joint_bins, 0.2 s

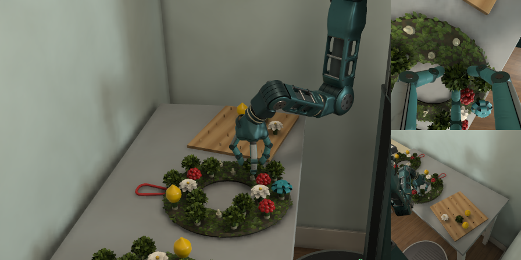R joints -42 -2 118 -36 -96 -124, 348 156 921, 0 0 -100, -91 41 0, 50, tips 0 -34 151, 29 17 152, -29 17 152. Torso joints 775. Base. Camera 331 1445 1695, 12 -88 -45, -99 -10 -7

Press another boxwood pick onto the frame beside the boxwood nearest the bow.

128 128 126 128 130 129 61 128 128 128 128 128 128 128 128 128 128 128 128 128
